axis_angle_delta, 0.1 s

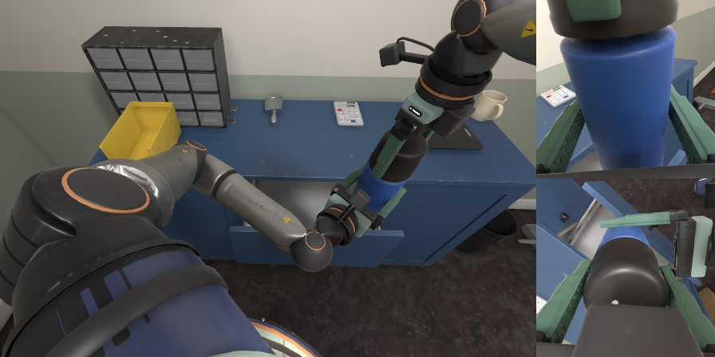R 458 126 1104, 11 8 -99, -98 19 -9, 72. L 489 136 1011, 100 1 -7, 0 -100 -8, 72. Camera 93 57 1405, 44 47 -76, 73 -68 0

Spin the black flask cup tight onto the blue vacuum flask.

right position: 0.2 0.3 0.0; rotation: 0.13 0.02 -0.99 27.8; gripper: 6.2
left position: -0.3 -0.3 0.1; rotation: 0.94 0.29 -0.18 0.7; gripper: 6.3
